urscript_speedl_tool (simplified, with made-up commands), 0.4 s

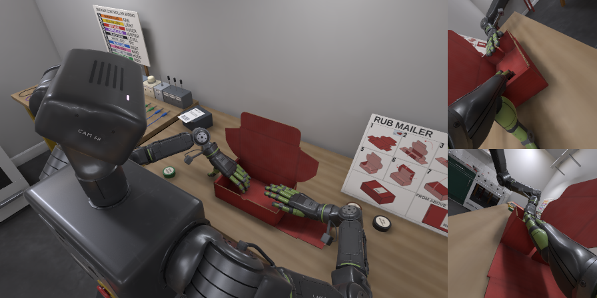R 161 789 582, -49 83 27, -63 -55 54, 27, tips 52 107 72, 27 144 97, 4 153 102, -18 145 98, -38 124 85. L -34 797 742, 5 100 3, -82 2 58, 96, tips 15 36 106, 21 -130 107, 4 -131 108, -12 -131 105, -31 -125 83. Base. Camera 797, -4 64 77, 100 6 0

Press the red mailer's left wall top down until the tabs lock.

right: speedl(in_tool([0.001, 0.016, -0.026, 0.00, 0.00, 0.00]), a=5)
right: rq_move(174)
right: set_thumb([0.000, -0.002, 0.001])
right: set_index([0.000, 0.000, 0.000])
right: set_middle([0.000, 0.000, 0.000])
right: set_ring([0.000, 0.000, 0.000])
right: set_little([-0.002, -0.004, -0.002])
left: speedl(in_tool([-0.004, 0.001, -0.044, 0.00, 0.00, 0.00]), a=5)
left: rq_move(0)
left: set_thumb([0.001, -0.026, 0.023])
left: set_index([0.000, 0.033, 0.025])
left: set_middle([-0.001, 0.029, 0.024])
left: set_ring([0.000, 0.030, 0.024])
left: set_little([0.006, 0.025, 0.027])
set_base([0.000, 0.000, 0.000])
